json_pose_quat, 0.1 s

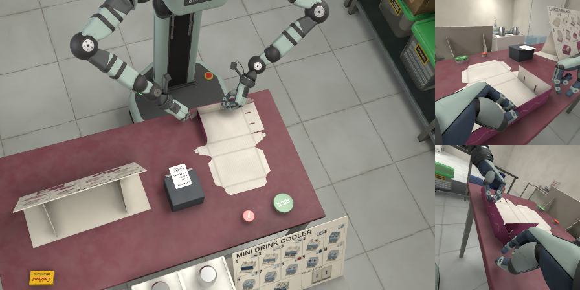R 392 -147 26, -20 27 -94, 79 61 0, 3, tips 13 28 105, 13 50 105, 6 37 60, -8 34 55. L 414 12 48, -18 -68 -71, -98 15 11, 0, tips 14 -30 103, 17 -37 104, 6 -39 103, -10 -39 102. Base. Camera 1336 -567 1876, -37 24 -90, 35 93 11
{"right": {"position": [0.392, -0.147, 0.026], "rotation": [0.152, -0.436, -0.884, -0.077], "gripper": 0.003, "thumb": [0.013, 0.028, 0.105], "index": [0.013, 0.050, 0.105], "middle": [0.006, 0.037, 0.060], "ring": [-0.008, 0.034, 0.055]}, "left": {"position": [0.414, 0.012, 0.048], "rotation": [0.320, 0.616, -0.689, 0.209], "gripper": 0.000, "thumb": [0.014, -0.030, 0.103], "index": [0.017, -0.037, 0.104], "middle": [0.006, -0.039, 0.103], "ring": [-0.010, -0.039, 0.102]}, "base": [0.000, 0.000, 0.000]}

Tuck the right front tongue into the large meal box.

{"right": {"position": [0.393, -0.148, 0.026], "index": [0.013, 0.051, 0.105], "middle": [0.006, 0.037, 0.062]}, "left": {"position": [0.413, 0.013, 0.044], "rotation": [0.320, 0.617, -0.689, 0.205], "thumb": [0.017, -0.061, 0.085], "index": [0.014, -0.016, 0.091], "middle": [0.004, -0.032, 0.099], "ring": [-0.009, -0.036, 0.101]}}
